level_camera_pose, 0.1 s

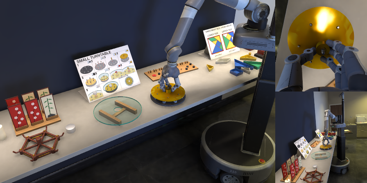R 179 904 1492, -6 100 4, -83 -7 55, 34, tips 0 -25 175, 30 23 178, 0 32 179, -30 8 173. Base. Camera 972, -2 53 85, 100 4 0
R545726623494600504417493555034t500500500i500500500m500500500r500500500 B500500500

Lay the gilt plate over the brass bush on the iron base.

R545726623494600504417493555019t500509497i500495498m500492498r500499500
